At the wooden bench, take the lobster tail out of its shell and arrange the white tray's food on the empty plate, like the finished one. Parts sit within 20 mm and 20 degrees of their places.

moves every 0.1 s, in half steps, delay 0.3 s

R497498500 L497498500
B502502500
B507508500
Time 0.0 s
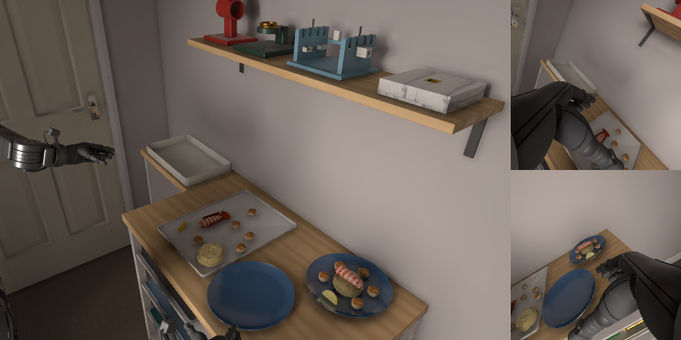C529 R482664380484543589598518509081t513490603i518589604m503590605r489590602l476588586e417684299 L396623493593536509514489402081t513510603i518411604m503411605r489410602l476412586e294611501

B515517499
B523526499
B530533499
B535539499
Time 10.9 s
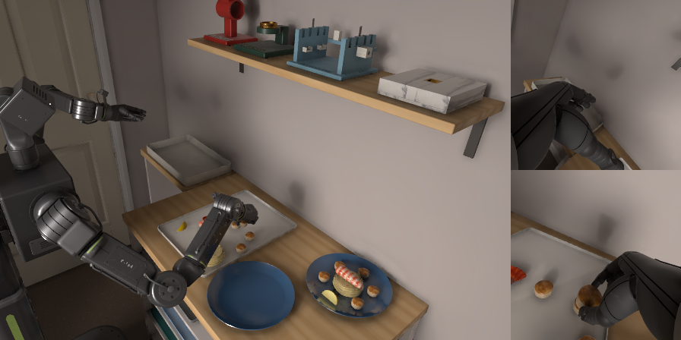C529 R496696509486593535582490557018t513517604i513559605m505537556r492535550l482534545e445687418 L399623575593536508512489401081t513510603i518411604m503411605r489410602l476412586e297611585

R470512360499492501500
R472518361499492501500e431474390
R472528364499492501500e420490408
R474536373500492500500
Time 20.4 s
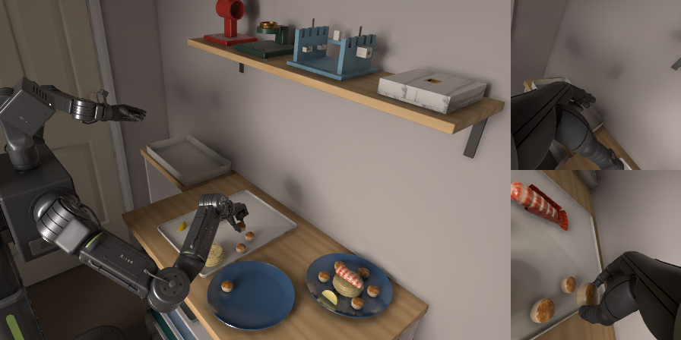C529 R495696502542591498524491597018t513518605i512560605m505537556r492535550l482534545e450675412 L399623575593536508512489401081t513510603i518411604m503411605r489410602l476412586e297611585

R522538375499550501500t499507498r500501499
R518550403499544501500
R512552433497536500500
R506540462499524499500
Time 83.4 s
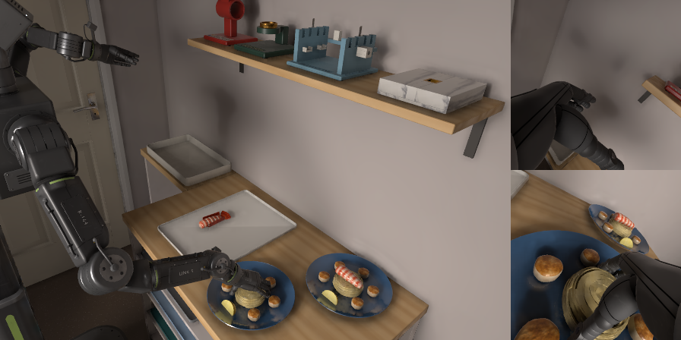C529 R503717454504598518599494514081t512482600i518595602m504596602r489595600l477589585e422646401 L399571575593536508512489401081t513510603i518411604m503411605r489410602l476412586e298558585

Rl499503498
Rt500502501i500503498l500502498
Ri500504497l500502498
R497496500i500504496l500502499
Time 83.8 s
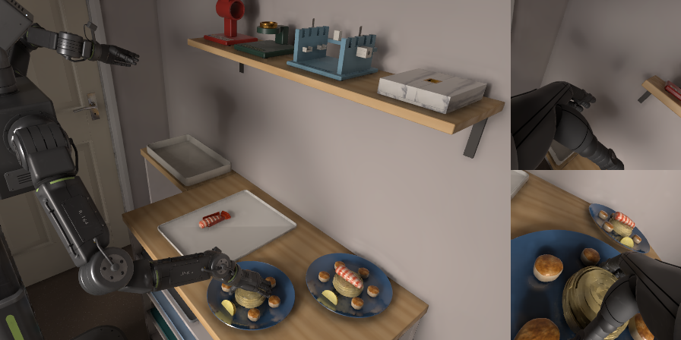C529 R503717454503598518599494514081t513482600i518594602m504596602r489596599l477590584e423646401 L399571575593536508512489401081t513510603i518411604m503411605r489410602l476412586e297558585

Ri500503497
Ri500499499
Ri500499501
hold
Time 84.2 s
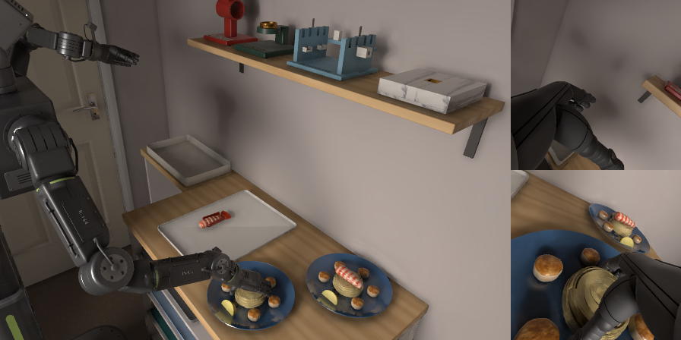C529 R503717454503598518599494514081t513484600i517596601m504596602r489596599l477593582e423646401 L399571575593536508512489401081t513510603i518411604m503411605r489410602l476412586e297558585

hold
hold
R499474499
R499450501499498499500
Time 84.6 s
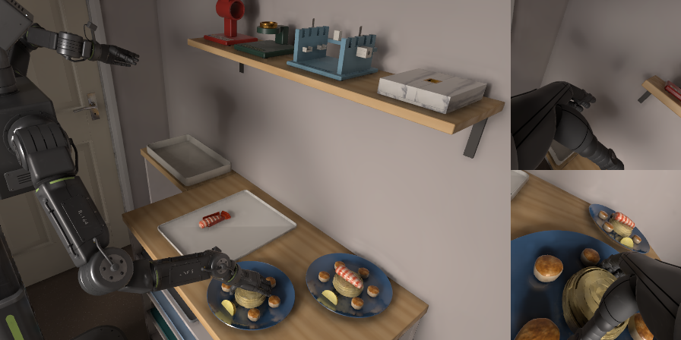C529 R503717454503598518599494514081t513484600i517596601m504596602r489596599l477594582e423646401 L399571575593536508512489401081t513510603i518411604m503411605r489410602l476412586e297558585

R492432510497492500500
R483430520494482500500
R476436533492470500500
R470446541490460498500
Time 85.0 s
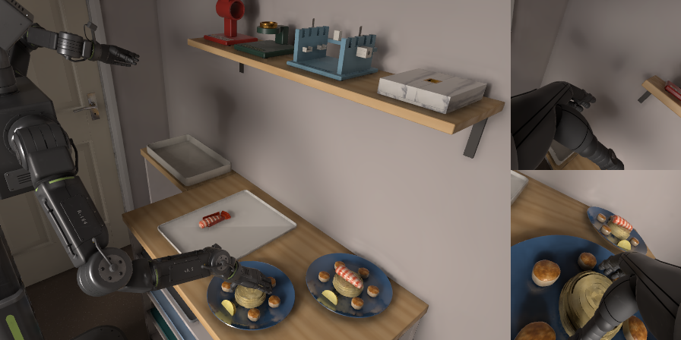C529 R503711454503598518599494515081t513484600i517596601m504596602r489596599l477594582e423644398 L399571575593536508512489401081t513510603i518411604m503411605r489410602l476412586e298558585

R463458552489454499500
R460464557487450498500
R456470564489450497500
R453474567489450497500
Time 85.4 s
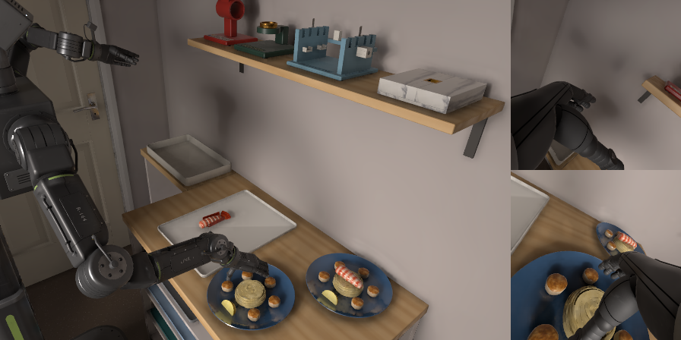C529 R499702460501599513594494533081t513484600i517596601m504596602r489596599l477594582e426638394 L399571575593536508513489401081t513510603i518411604m503411605r489410602l476412586e298558585

R450478570489450494500
R450480572489450494500
R448482574490450492500
R448486574490450492500
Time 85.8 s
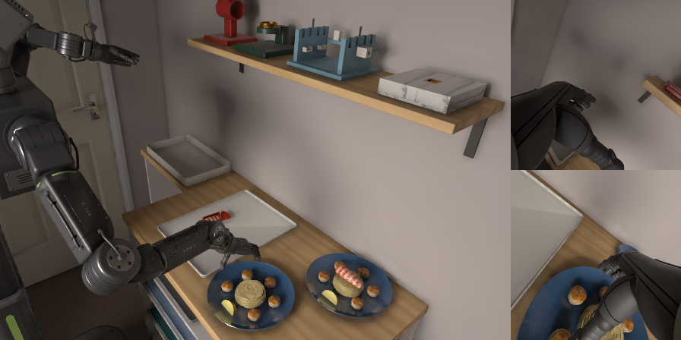C529 R492698470501600506582496557081t513484600i517596601m504596602r489596599l477594582e431635395 L399571575593536508513489401081t513510603i518411604m503411605r489410602l476412586e298558585

R447488575490450492500
R446492578492450491500
R445492579492450491500
R446494578493450490500
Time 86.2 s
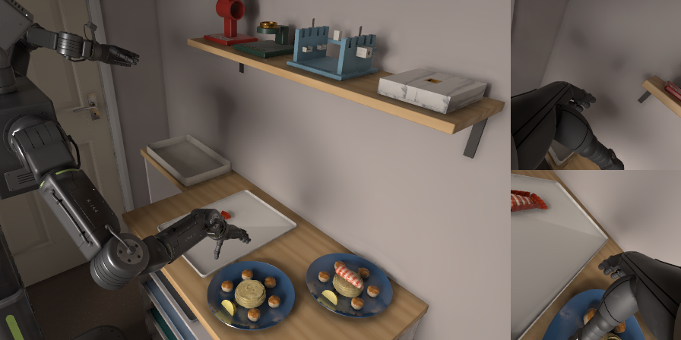C529 R484696482504600501563496578081t513484600i517596601m504596602r489596599l477594582e434635398 L399571575593536508513489401081t513510603i518411604m503411605r489410602l476412586e298558585

R445496577493450490500
R445498577496450490500
R447500575496450490500
R447500575496450490500
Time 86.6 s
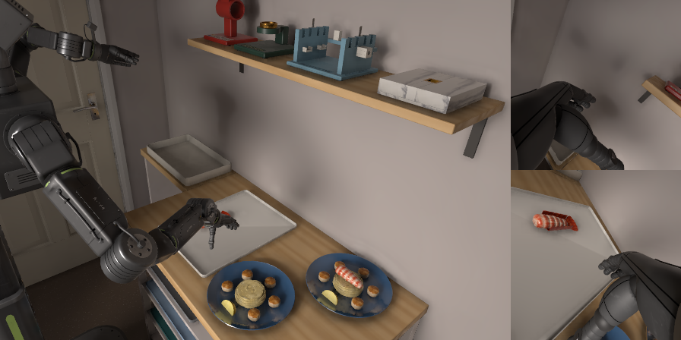C529 R476695494510600498539498592081t513484600i517596601m504596602r489596599l477594582e437637405 L399571575593536508513489401081t513510603i518411604m503411605r489410602l476412586e298558585

R448502574496450487500
R450504572498450489500
R451506571499450487500
R453506570499450487500
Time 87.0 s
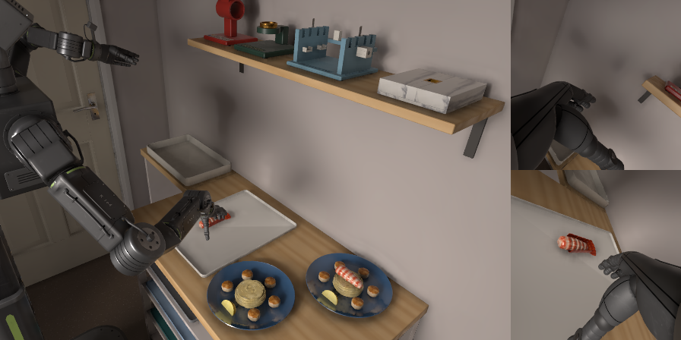C529 R468696506516599499513499599081t513484600i517596601m504596602r489596599l477594582e439639413 L399571575593536508513489401081t513510603i518411604m503411605r489410602l476412586e297558585

R456508567502450487500
R457510563502450487500
R460512560502450487500
R463514558502450487500
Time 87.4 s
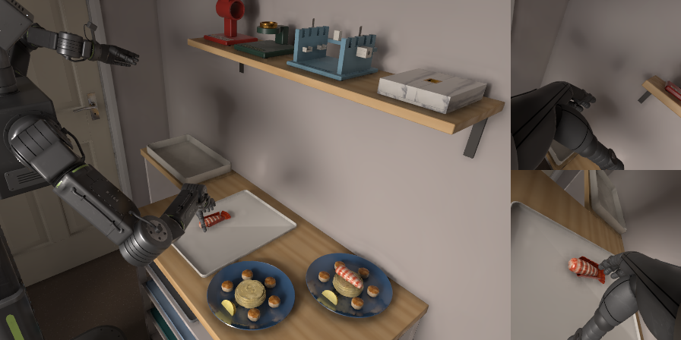C529 R461697518523597504485499599081t513484600i517596601m504596602r489596599l477594582e441640422 L399571575593536508513489401081t513510603i518411604m503411605r489410602l476412586e297558585

R468516551505450488500
R472518547506452489500
R483522537506454489500
R489524529505460490500
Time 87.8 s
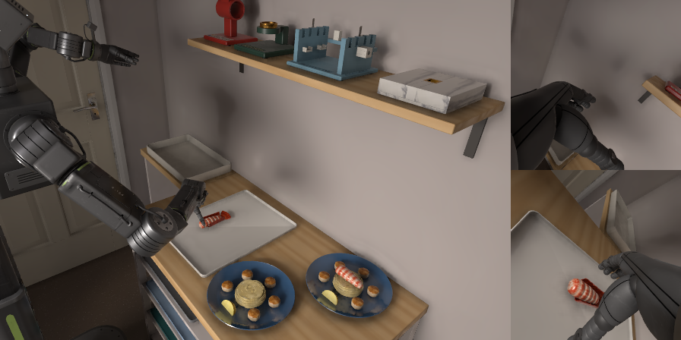C529 R455699528527596512459500591081t513484600i517596601m504596602r489596599l477594582e442640431 L399571575593536508513489401081t513510603i518411604m503411605r489410602l476412586e297558585

R493518517505472493500
hold
hold
R499500499500498500500
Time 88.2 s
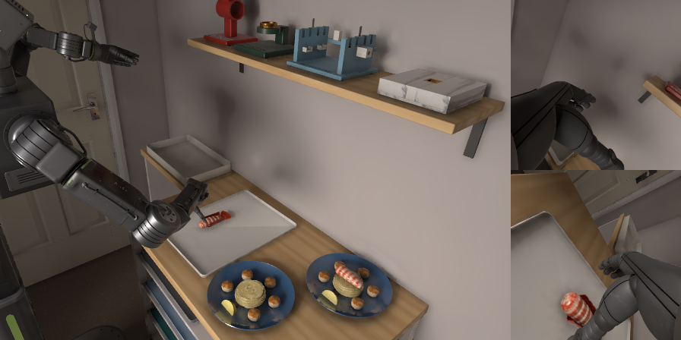C529 R453703533528594521439501580081t513484600i517596601m504596602r489596599l477594582e442640437 L399571575593536508513489401081t513510603i518411604m503411605r489410602l476412586e297558585

hold
hold
hold
Ri499499500m500494501r500498501
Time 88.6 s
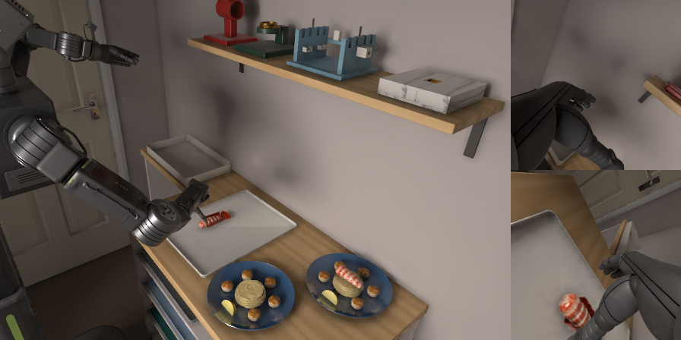C529 R453703534528593522437500578081t513484600i517596601m504596602r489596599l477594582e442640438 L399571575593536508512489401081t513510603i518411604m503411605r489410602l476412586e297558585

Rt500502501i498497501m500472499r500481503l500494504
Rt500504502i496495502m500452484r501455493l502468508
Rt500505503i496495503m501451466r502443469l505444492
Rm502469466r502458456l505449469
Rr502482464l505472464
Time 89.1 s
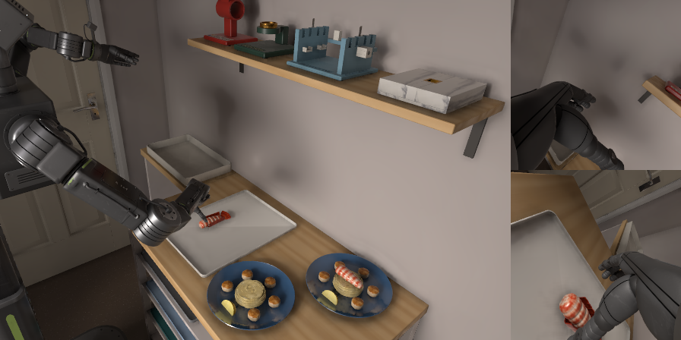C529 R453703534528593522437500578081t513485601i515593602m503568600r489575601l477584587e442640438 L399571575593536508512489401081t513510603i518411604m503411605r489410602l476412586e297558585

Rr501497483l502493477
Rm500499495
R499500499t500503501i500492502l500500495
R500506500t500508501i500487495r500500499
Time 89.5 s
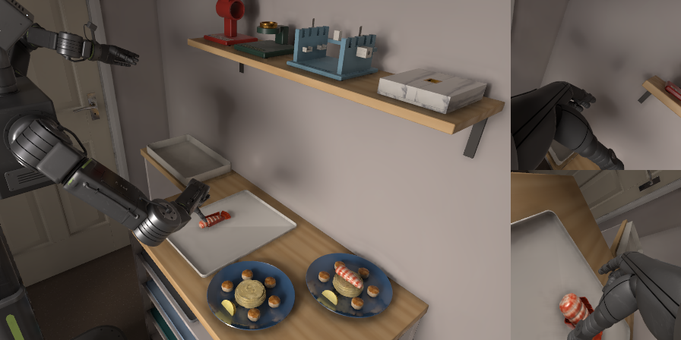C529 R453703534528593522437500578061t513489603i513589604m505537566r492534557l482533555e442640438 L399571575593536508512489401081t513510603i518411604m503411605r489410602l476412586e297558585

R503514500t500511498i500484490
R506520503t500511494i500488487
R507524502t500512488i500497494
R507524502t500510489i500499497
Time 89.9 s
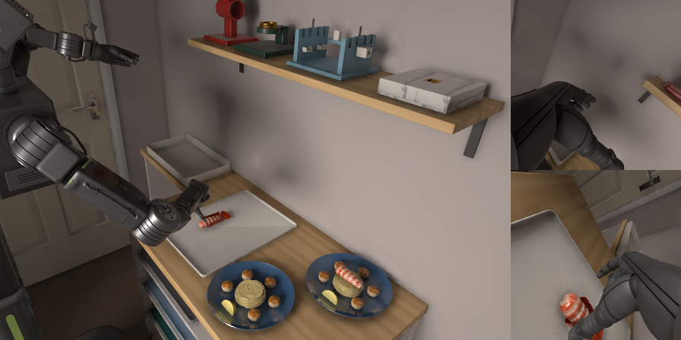C529 R453704534528593522437500578046t513496604i513575600m505536563r492534555l482533551e442641438 L399571575593536508512489401081t513510603i518411604m503411605r489410602l476412586e297558585

R507524502t500502501i501496498m500500499l500500499
R507524505t499497501i500499498
R507524505t500501498i500501500
R507524505t500505495i500498500m500500499r500500499
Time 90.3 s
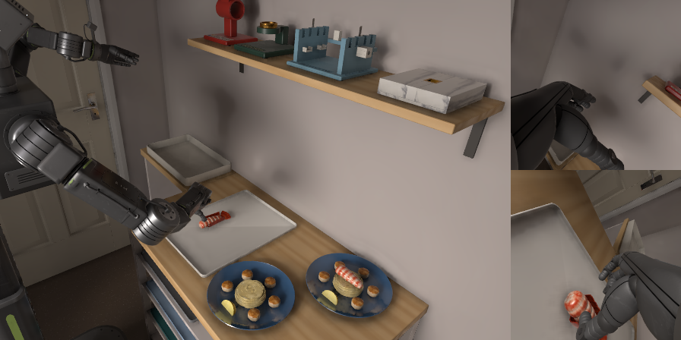C529 R454708534528593522437500578031t513509594i513569593m505536563r492534555l482533550e441642441 L399571575593536508513489401081t513510603i518411604m503411605r489410602l476412586e297558585

R507524502t500501496i500500499m500500501r500500501
R506524503t500499500i500498499r500500501
R507524505t500500499i500501500m500500501
R507524505
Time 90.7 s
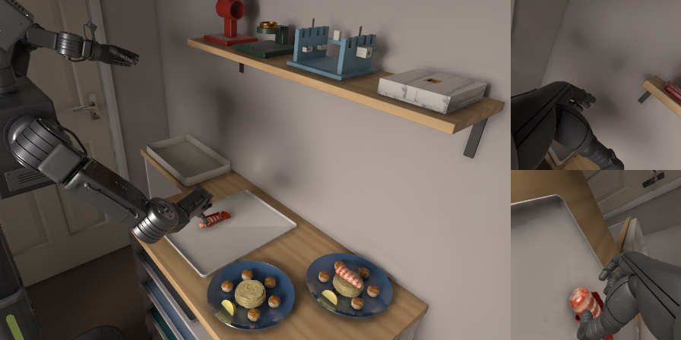C529 R456712535528593522437500578029t513510592i513568592m505536562r492534555l482533550e439643443 L399571575593536508513489401081t513510603i518411604m503411605r489410602l476412586e297558585

R507524505t500502498i500497500
R507524505t500504499i500495500
R506522503
R504516502t501505500i501495500
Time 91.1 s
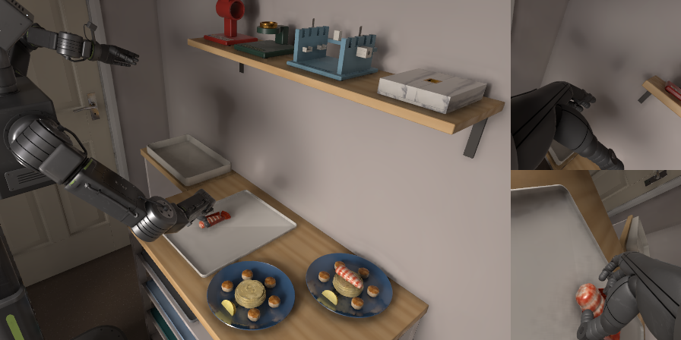C529 R457716536528593522437500578029t513510591i513568592m505536563r492534556l482533550e438644447 L399571575593536508513489401081t513510603i518411604m503411605r489410602l476412586e297558585

Rt501504500i501495500
Ri501495500
Rt500499500i500499500
Rt499501499i500498499m500501500r500500499
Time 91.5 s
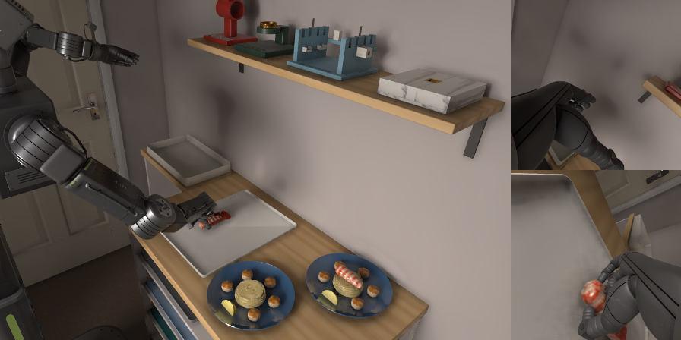C529 R458719537528593522437500578021t514515591i514562592m505536562r492534556l482533550e436645450 L399571575593536508512489401081t513510603i518411604m503411605r489410602l476412586e297558585

Rt500504499i501495498m500500498r500500497l501501498
Rt500506499i501494498m500500497
hold
Rm500500497r500500498l500500498
Rt500502500i500497500r500500498
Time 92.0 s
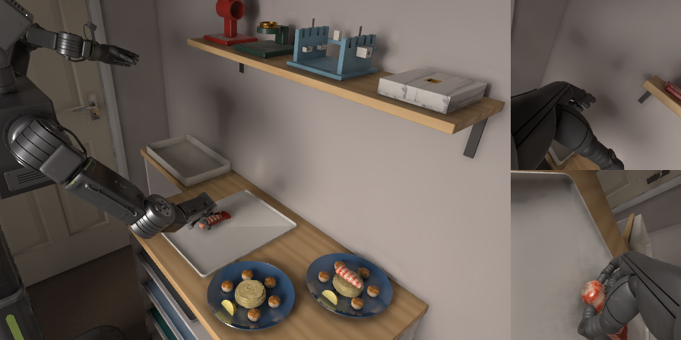C529 R458720537528593522437501578020t513516590i514560591m505537561r492534554l482533549e436645450 L399571575593536508512489401081t513510603i518411604m503411605r489410602l476412586e297558585

Rm500500497r500500498l500500498
R499500499503502500500r500501498
Ri500496499
R501500499
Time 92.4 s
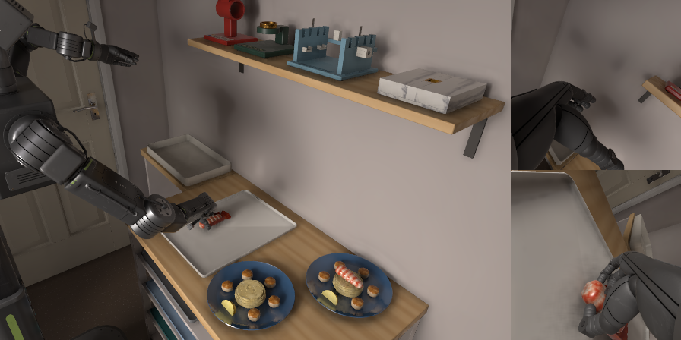C529 R458720537528593522437501578019t513517591i514560591m505537557r492534552l482533546e436645450 L399571575593536508512489401081t513510603i518411604m503411605r489410602l476412586e297558585

Rt501502499i501495499
Rt501503499i501494498r500501499l500501499
Rt501504499m500501499r500501498
Rt500504499i501493498m500501498l500501498
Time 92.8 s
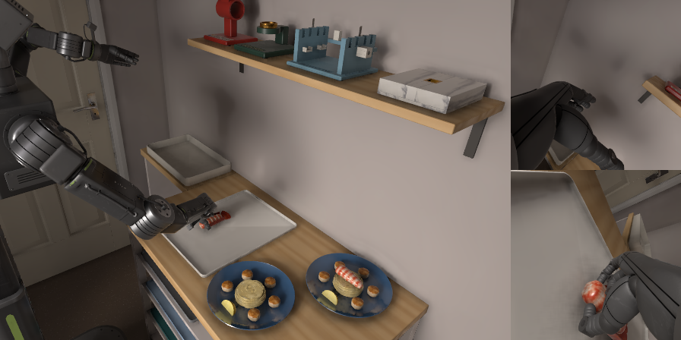C529 R458720537528593523438500578019t513517591i514560592m505537556r492534550l482534545e436645449 L399571575593536508512489401081t513510603i518411604m503411605r489410602l476412586e297558585

Rt500505499i501492498r499501498
R499496499m500500498
R499480499
R500460497500502500500r500500499e522482480
R503434489500506500500t500503499i501495498
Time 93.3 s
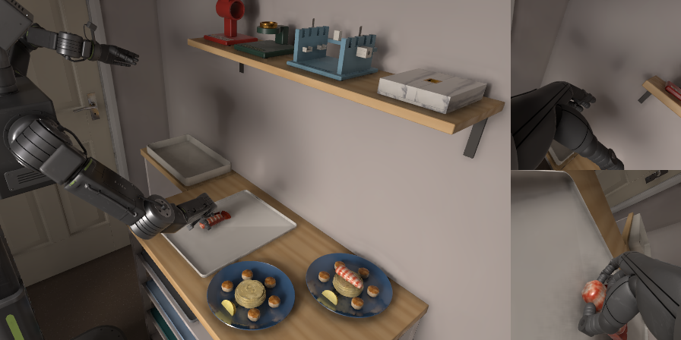C529 R458720537528593523438500578019t514517591i514559592m505538553r491536548l482535543e436645449 L399571575593536508512489401081t513510603i518411604m503411605r489410602l476412586e297558585

R508416476500514500500t500501499i501497499m500500501
R516414458500526500500t500502499i501496499m500500502r500500501l500500501
R526420442501538499500i500495498
R535432428501546499500t499503499i500494498
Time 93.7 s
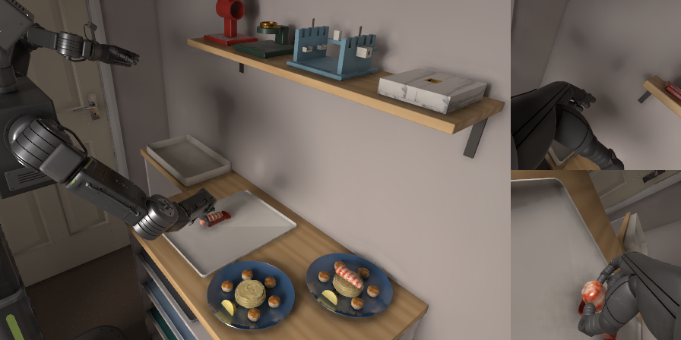C529 R459712536529593522440500580019t514517591i514560592m505537553r491536547l482535543e440642444 L399571575593536508512489401081t513510603i518411604m503411605r489410602l476412586e297558585

R540442418501550499500t499504498m500500499
R543452410501550499500t499505498i501493497r500500499l500500499
R546458405501552499500t500506498i502492497
R549462399501552499500
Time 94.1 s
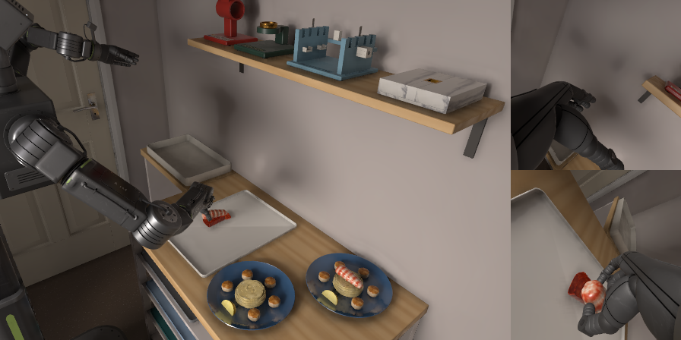C529 R464700526534593515459500591019t514517591i514560592m505537554r491536548l482535544e444638430 L399571575593536508512489401081t513510603i518411604m503411605r489410602l476412586e297558585

R551466398500552497500i501492497
R552470396500550497500
R553476395500550497500
R553478395500552497500
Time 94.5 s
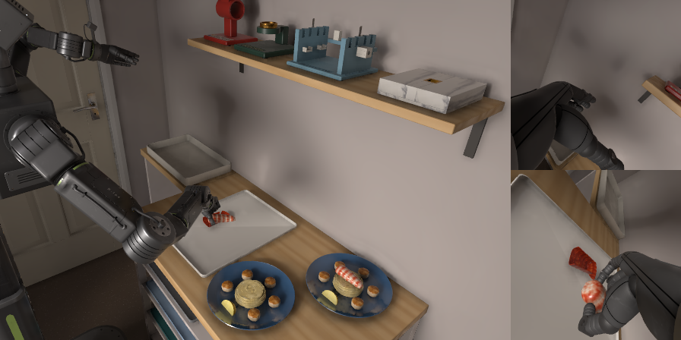C529 R472694511537593506486500599019t514517591i515560592m505537553r491536547l481535543e442636415 L399571575593536508512489401081t513510603i518411604m503411605r489410602l476412586e297558585

R553482395499552499500
R552484396497552497500
R551486398497550497500
R550488401499550496500
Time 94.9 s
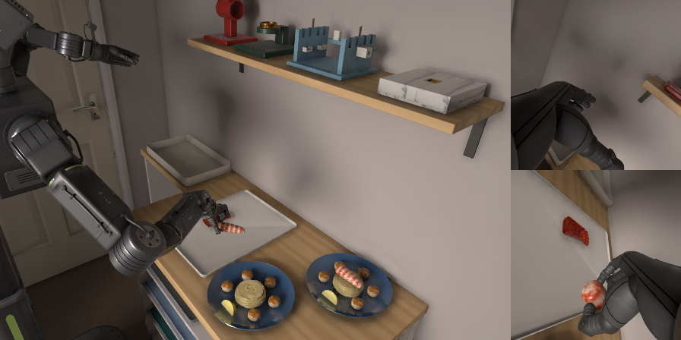C529 R480690494538592495514500599019t514517591i514559592m505537553r491536547l481535543e439633404 L399571575593536508512489401081t513510603i518411604m503411605r489410602l476412586e297558585

R549490402499552496500
R547494406497552497500
R546498410497552497500
R542500419499552499500
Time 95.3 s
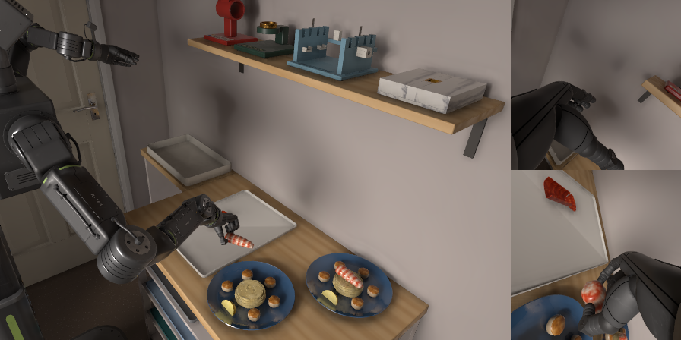C529 R489689478536592484541500591019t514517591i514559592m505537553r491536547l481535543e437629396 L399571575593536508512489401081t513510603i518411604m503411605r489410602l476412586e297558585

R539504427499550499500
R531508439497550497500
R524510454497544497500
R511510471499532499500
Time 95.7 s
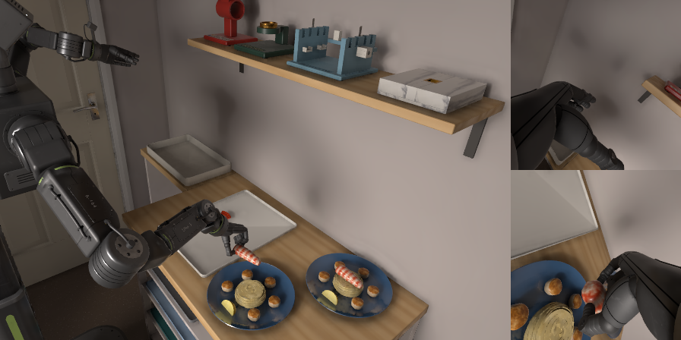C529 R496689464531591474565500576019t514517591i514559592m505537553r491536547l481535543e435629393 L399571575593536508512489401081t513510603i518411604m503411605r489410602l476412586e297558585

R504506486499518499500
R500502494t499504498i501493497m500501499r500501499
Rt499502499i501495499
Rt499501499i501496499m500500501r500500501l501500501
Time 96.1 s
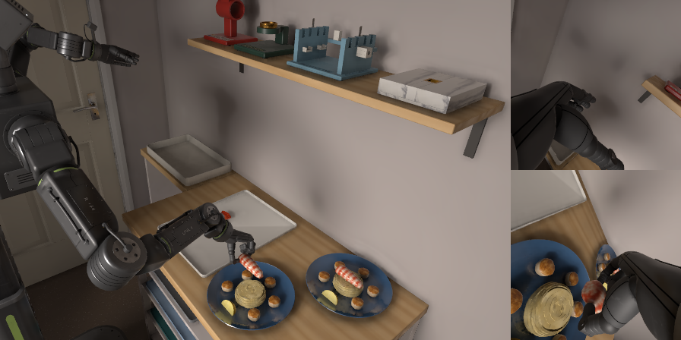C529 R499690458526591467578500562019t514517591i514559592m505537553r491536547l481535543e433631394 L399571575593536508512489401081t513510603i518411604m503411605r489410602l476412586e298558585

Rm500499502r500499502
R497502500m500499503l501499502
R497518500
R497538500
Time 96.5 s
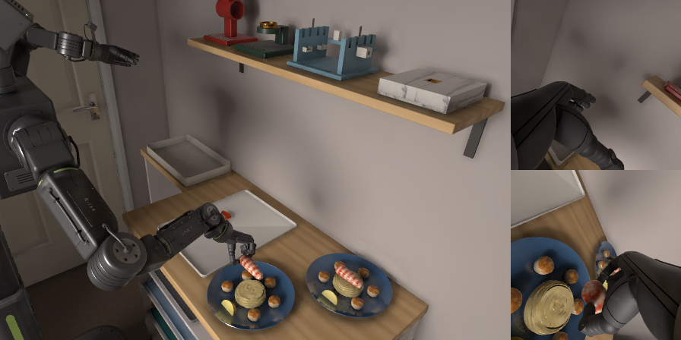C529 R499690458526591467579500561019t514517591i514560592m505538554r492536548l482535544e433632394 L399571575593536508512489401081t513510603i518411604m503411605r489410602l476412586e298558585

R497554500
R497562500
R497558500t499502499r500500501
R497554500500500500500t499503499i500495498
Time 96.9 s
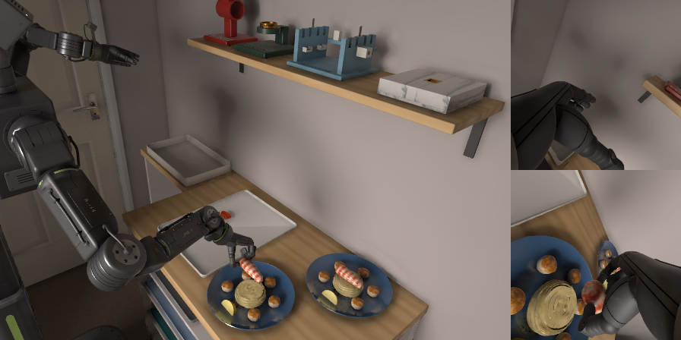C529 R499695458526591467579500561019t514517591i514560592m505537556r492535549l482534545e432634395 L399571575593536508512489401081t513510603i518411604m503411605r489410602l476412586e298558585

R497548500t500504499i501494498m500500499r500500499l500501499
R497546500t500502499i501496498r500500499
R497542500
R497540500t500501499i500497499m500500501l500500501
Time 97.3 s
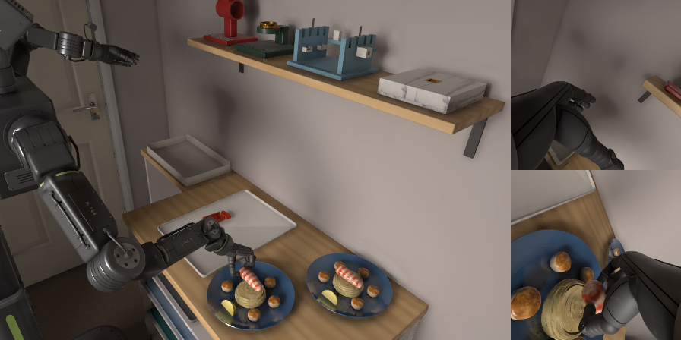C529 R499704458526591466579500561019t513517591i514560592m505537556r492535550l482534545e430639399 L399571575593536508512489401081t513510603i518411604m503411605r489410602l476412586e297558585

R499528499i500499500l500500501
Rt500499500i499500500m500500501
R500504500t500498500i500501500
Rt500497500i500502500m500500499
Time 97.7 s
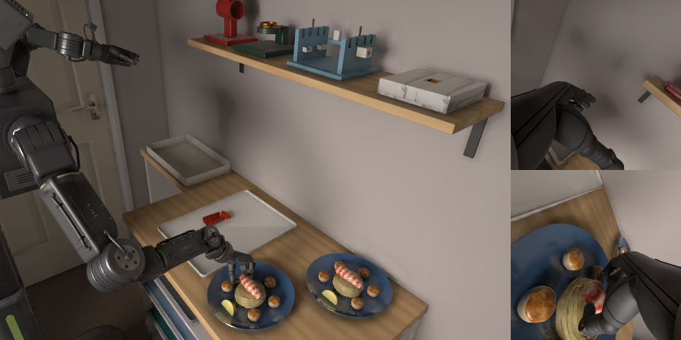C529 R499711458525591466579500561019t514517591i514560592m505537556r492535549l482535545e429642401 L399571575593536508512489401081t513510603i518411604m503411605r489410602l476412586e297558585

Rt499497500i500502500
Rt498495500i499506500m500500501r500500501l500499500
Ri499506499m500499504r500500503l500500501
Rt500498500m500500505l500500501
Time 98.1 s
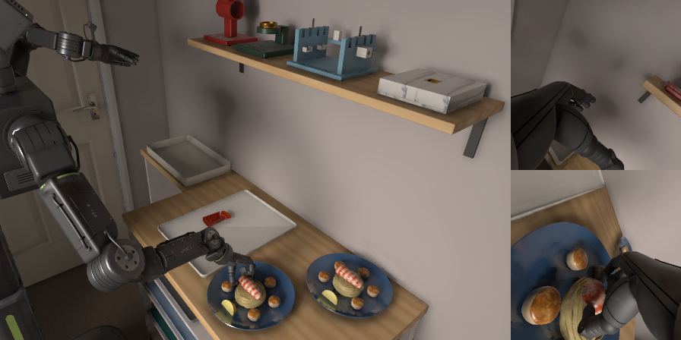C529 R499712458526591467579500561023t514514591i514562592m505537555r492535549l482535545e429642402 L399571575593536508512489401081t513510603i518411604m503411605r489410602l476412586e298558585

Rm500500505r500500503l501498503
Rl501498503
Rr500500502l501499503
Rm500500502
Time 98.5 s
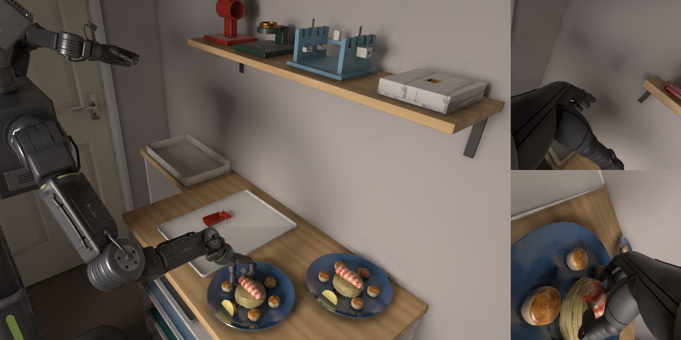C529 R499712458526591467579500561029t512510591i513568591m505537560r492535552l482534546e429642402 L399571575593536508512489401081t513510603i518411604m503411605r489410602l476412586e298558585

Rr500500501
R497498500m500500502r500499501l500500501
hold
hold
Rr500499501
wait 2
R496476498
R493450498
R482414495e518454457
R466390493m500500499e517440444
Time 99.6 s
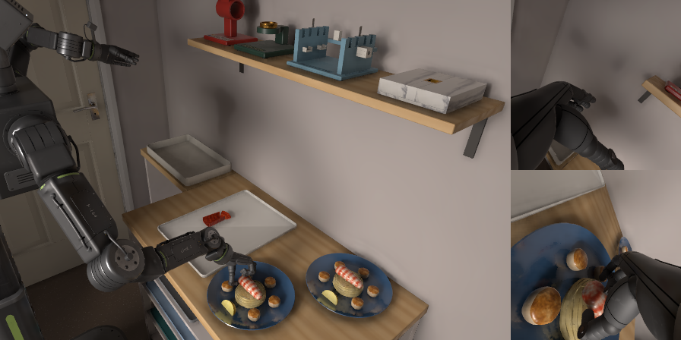C529 R499711458526591466579500561029t513510591i513568591m505537563r492534555l482533550e429642402 L399571575593536508512489401081t513510603i518411604m503411605r489410602l476412586e298558585

R443382487
R421386485
R399404481
R386424479
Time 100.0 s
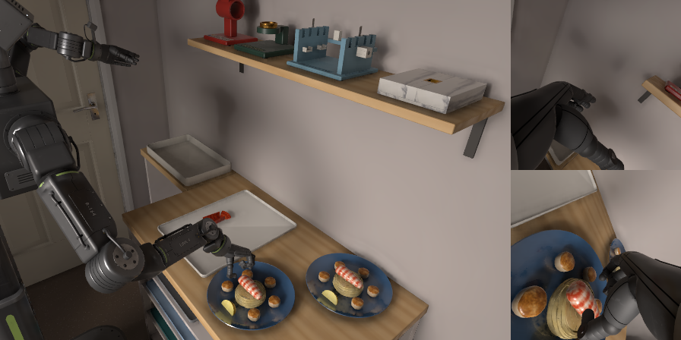C529 R496699457526591467579500561029t513510591i513568591m505537563r492534555l482533550e431634394 L399571575593536508512489401081t513510603i518411604m503411605r489410602l476412586e297558585

R393450480
R412470483
R441486489
R469494493499500501500
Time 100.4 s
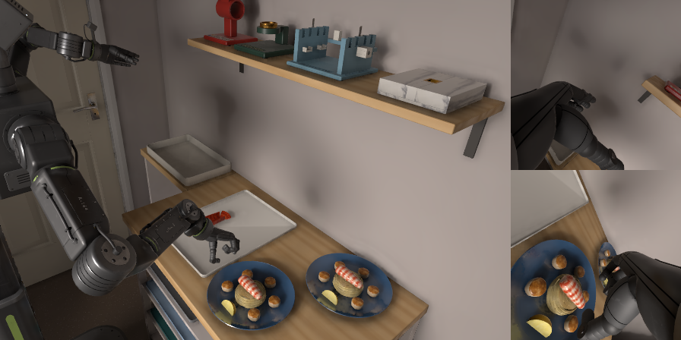C529 R481684455526591467579499561029t513510591i513568591m505537562r492534555l482533550e430624384 L399571575593536508512489401081t513510603i518411604m503411605r489410602l476412586e298558585

hold
hold
hold
hold
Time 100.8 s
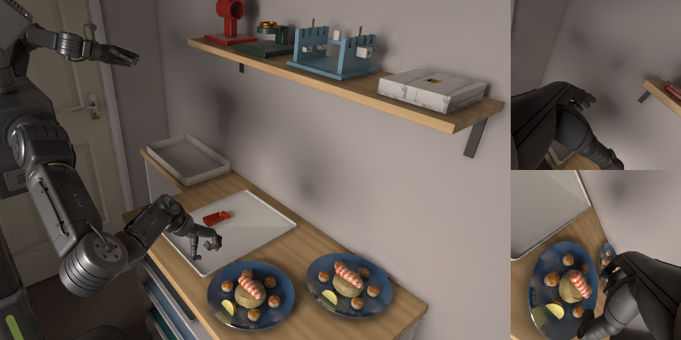C529 R472681453526591467579500561029t513510591i513568591m505537562r492534555l482533550e429621381 L399571575593536508512489401081t513510603i518411604m503411605r489410602l476412586e298558585

hold
hold
hold
hold
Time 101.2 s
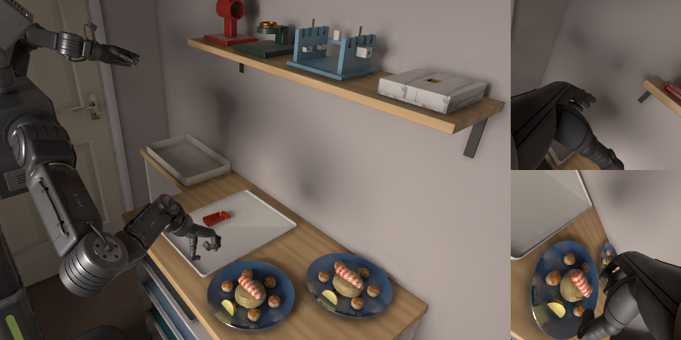C529 R472681453526591466579500561029t513510591i513568591m505537562r492534555l482533550e429621381 L399571575593536508512489401081t513510603i518411604m503411605r489410602l476412586e298558585

hold
hold
hold
hold
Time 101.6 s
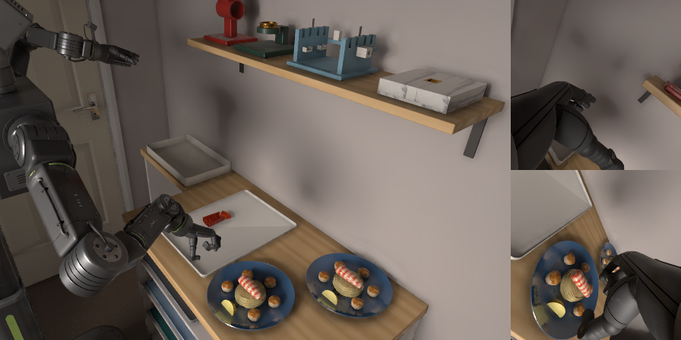C529 R472681453526591466579501561029t513510591i513568591m505537562r492534555l482533550e429621381 L399571575593536508512489401081t513510603i518411604m503411605r489410602l476412586e298558585

done
